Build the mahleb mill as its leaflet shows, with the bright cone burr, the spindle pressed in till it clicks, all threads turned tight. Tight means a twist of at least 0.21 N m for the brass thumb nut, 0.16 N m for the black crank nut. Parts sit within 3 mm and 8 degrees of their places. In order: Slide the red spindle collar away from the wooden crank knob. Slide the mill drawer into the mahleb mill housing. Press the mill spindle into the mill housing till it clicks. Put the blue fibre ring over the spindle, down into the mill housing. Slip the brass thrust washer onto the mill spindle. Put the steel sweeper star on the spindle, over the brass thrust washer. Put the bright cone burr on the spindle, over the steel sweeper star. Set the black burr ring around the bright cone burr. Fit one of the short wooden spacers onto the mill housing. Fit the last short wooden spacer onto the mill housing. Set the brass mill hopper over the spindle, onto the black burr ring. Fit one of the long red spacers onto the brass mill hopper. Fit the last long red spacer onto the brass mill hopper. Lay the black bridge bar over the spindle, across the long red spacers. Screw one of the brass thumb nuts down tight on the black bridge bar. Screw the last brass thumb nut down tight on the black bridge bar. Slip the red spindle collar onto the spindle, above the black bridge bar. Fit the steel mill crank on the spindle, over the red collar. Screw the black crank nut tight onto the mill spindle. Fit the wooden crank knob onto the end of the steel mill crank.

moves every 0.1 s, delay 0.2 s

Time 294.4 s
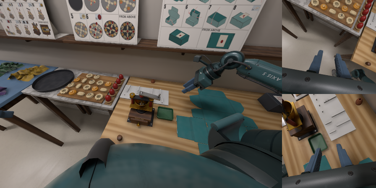C545 R560590345454586523545501589040e626547268 L389564291498586551600500504032e368537194 E480546

R544532509500506500500e501506488
R542531515500506500500e500504498
R540529523500507499500e499496511
R536525532500507499500e498483525
R533521538500506499500e494477538
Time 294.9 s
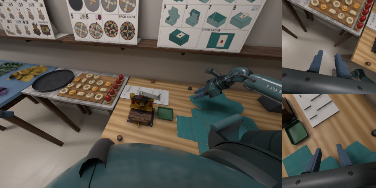C545 R583607352457586527555501584040e626548266 L389564291498586551600500504032e367537194 E480546

R527517544500506499500e489480546
R523514548501506499500e483485550
R520513548501506500500e477491550
R518511544500506500500e475499547 Le500501501
R513508534500504499500
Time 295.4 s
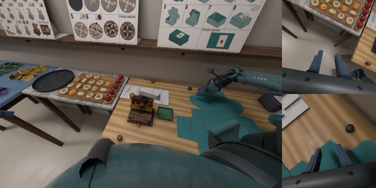C545 R598617374461586532564500577040e619539290 L389564291498586550600500504032e368537194 E480546

R508506523500503500500
R503502512501502500500
hold
hold
R500500500
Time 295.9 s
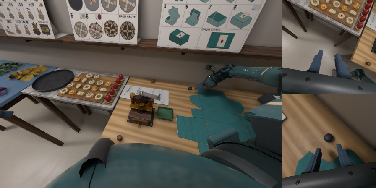C545 R604620387463586534568500573040e612541301 L389564291498586550600500504032e368537194 E480546

hold
R499502501
R493507506
R488512512
R487515514
R488516512
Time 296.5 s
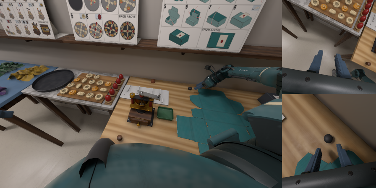C545 R602622389463586534568500573040e609542305 L389564291498586551600500504032e367537194 E480546

R491514509500500499500
R493511507
R496506505500500500500
hold
R500500500
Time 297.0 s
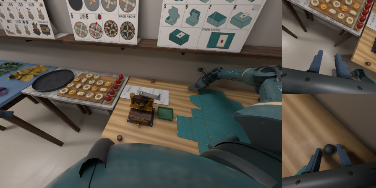C545 R596629394463587534568500573040e603547310 L389564291498586550600500504032e368537194 E480546

hold
R500500500500500500460
hold
R500501501
hold
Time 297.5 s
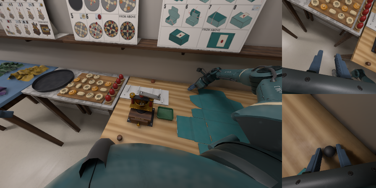C545 R596629395463587534568500573028e603547311 L389564291498586550600500504032e368537194 E480546

hold
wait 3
R500490500
R499481496500499500500
R495481481500497500500
R488486464500495500500 L500500499
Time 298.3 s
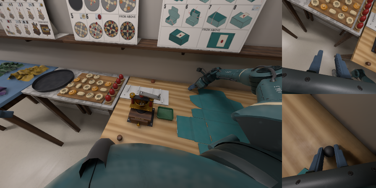C545 R596627394463587534568500573027e605545309 L389564291498586550600500504032e367537194 E480546

R479485460500494501500
R470481464500493501500
R463478471499493501500
R459475476499493500500
R458474479499493500500
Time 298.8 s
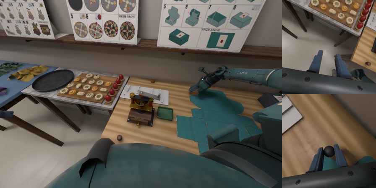C545 R586618377460587531560500580027e618539292 L389564291498586550600500504032e367537194 E480546

R458473480500494501500
R458473480500494501500
R458474479500493500500
R458474479499493500500
R459474479499493501500
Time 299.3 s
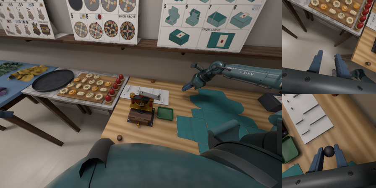C545 R564604366457587525551500586027e621539286 L389564291498586550600500504032e368537194 E480546

R459474479500493501500
R458474479500493501500
R458474479500494500500
R458474479500494500500
R458474480500493500500
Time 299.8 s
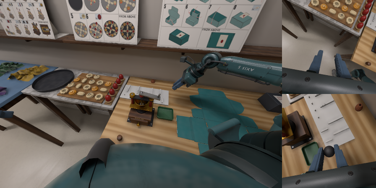C545 R542590354454587520540500592027e619537290 L389564291498586550600500504032e368537194 E480546

R458474479499493501500e487485520
R458476478499493501500e485483521
R458478476500493500500e483484522
R459485474500494500500e483485521
R462492473500494501500e480486520
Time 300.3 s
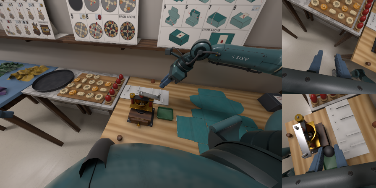C545 R520577342452587514528500596027e611530301 L389564291498586550600500504032e368537194 E480546

R470497477500495501500
R479499483500497501500
R489499491
R497500497500499500500
R500500500
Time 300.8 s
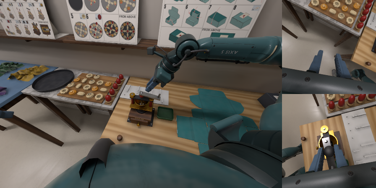C545 R504574331451587510520500598027e604525308 L389564291498586550600500504032e368537194 E480546

hold
R498500501
R491502502
R483504504
R484507503
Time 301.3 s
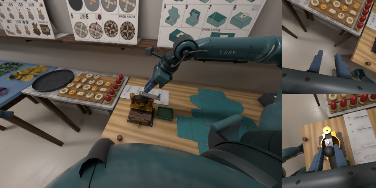C545 R503574331451587510520500598027e602524310 L389564291498586550600500504032e368537194 E480546

R490508502
R497510501
R499510500
hold
R500503500
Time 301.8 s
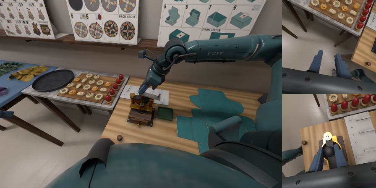C545 R497578332451587510520500598027e598524314 L389564291498586550600500504032e368537194 E480546

hold
hold
R500501500
R500500501500500500514
hold
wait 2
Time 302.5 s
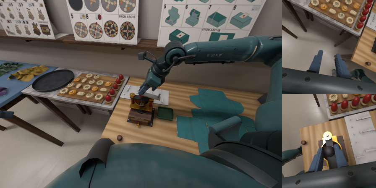C545 R497578332451587510520500598037e598524314 L389564291498586550600500504032e368537194 E480546

hold
R500500500499500497500
R500500499498500494500
R500500499498500491500
R501501500498500487500e478485511
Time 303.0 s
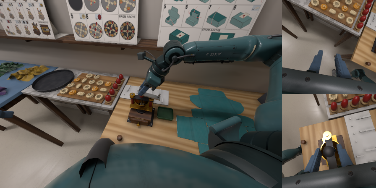C545 R497578332455589509520500598041e596523315 L389564291498586550600500504032e368537194 E480546

R501502500497500485500
R501502500497500484500
R501501500497500484500
R501500499496500484500
R501501499496500485500
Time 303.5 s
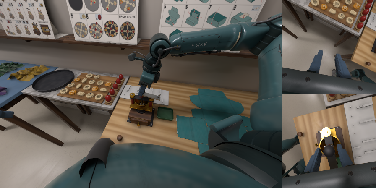C545 R498579332480598504520500598041e583516321 L389564291498586550600500504032e368537194 E480546

R501501499497500488500
R501501500499500492500
R501500500499500495500
R500500500500500497500
hold
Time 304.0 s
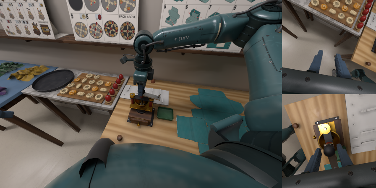C545 R498579332499600500520500598041e573512324 L389564291498586550600500504032e368537194 E480546

R500500500
hold
R501500500500500500493
R501500500
R502500500499499500460
hold
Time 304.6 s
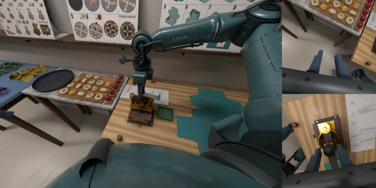C545 R499579332500600500520500598034e572512324 L389564291498586550600500504032e368537194 E480546

R501500500500500500500
hold
hold
R501502500
R501503500
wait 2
R501503500500523500504e499494498
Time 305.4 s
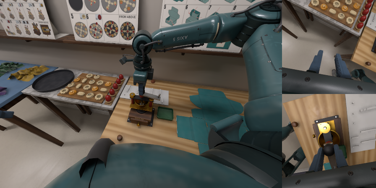C545 R499579332500600500519500598027e573512324 L389565291498586551600500504032e368537194 E480546

R501503500500545500500
R501503500500554500500
R501503500499555499500e497491497
R501503500499556499500
R501503500499556499500
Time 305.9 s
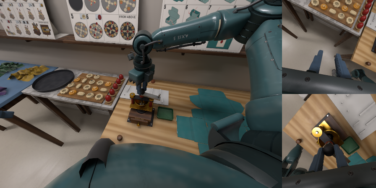C545 R499579332500600500579500561027e572509323 L389565291498586550600500504032e368537194 E480546

R501503500499556499500
R501503500499556499500e496489496
R501503500500556499500
R501502500500556499500
R501502500499555499500
